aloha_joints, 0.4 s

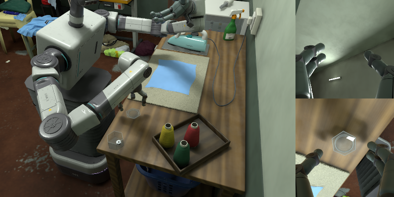R joints 96 52 -70 120 -92 103 36, 461 -165 67, 0 -1 -100, -87 -50 0, 90, tips 0 -54 146, 12 53 147, -12 53 147. L joints 101 15 -58 73 -15 56 -29, 582 -113 519, -35 -90 27, 66 -3 75, 79, tips 0 49 145, 12 -48 147, -12 -47 147. Torso joints 119. Camera 770 -865 800, -23 70 -67, 95 31 0
[1.765, 0.264, -1.010, 1.279, -0.259, 0.969, -0.514, 0.63, 0.000, 0.049, 0.145, 0.012, -0.048, 0.147, -0.012, -0.047, 0.147, 1.669, 0.914, -1.223, 2.092, -1.601, 1.796, 0.627, 0.71, 0.000, -0.054, 0.146, 0.012, 0.053, 0.147, -0.012, 0.053, 0.147, 0.119]

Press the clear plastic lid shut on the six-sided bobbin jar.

[1.764, 0.264, -1.010, 1.280, -0.259, 0.969, -0.514, 0.63, 0.000, 0.049, 0.145, 0.012, -0.049, 0.147, -0.012, -0.048, 0.147, 1.660, 0.903, -1.229, 2.092, -1.612, 1.786, 0.637, 0.71, 0.000, -0.054, 0.146, 0.012, 0.053, 0.147, -0.012, 0.053, 0.147, 0.120]
